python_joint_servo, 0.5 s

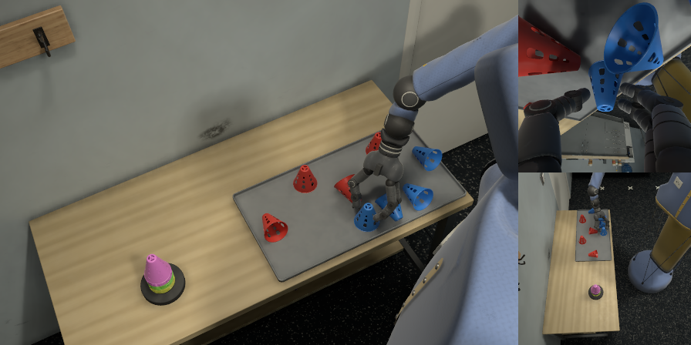R joints 36 77 -80 107 -40 8 -70, 456 -420 66, -1 53 -85, -100 0 1, 49, tips 0 -36 176, 15 35 178, -15 35 178. Torso joints 893. Base. Camera 56 487 1570, 39 -45 -80, -82 -57 -8
arm.servo_j([0.620, 1.337, -1.392, 1.865, -0.693, 0.132, -1.229])
arm.gripper.move(0.049)
arm.move_thumb(0.000, -0.036, 0.176)
arm.move_index(0.015, 0.035, 0.178)
arm.move_middle(-0.015, 0.035, 0.178)
torso.move(0.893)
base.move(0.000, 0.000, 0.000)

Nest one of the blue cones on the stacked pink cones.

arm.servo_j([0.620, 1.337, -1.392, 1.865, -0.693, 0.131, -1.229])
arm.gripper.move(0.032)
arm.move_thumb(0.000, -0.027, 0.176)
arm.move_index(0.015, 0.026, 0.178)
arm.move_middle(-0.015, 0.028, 0.178)
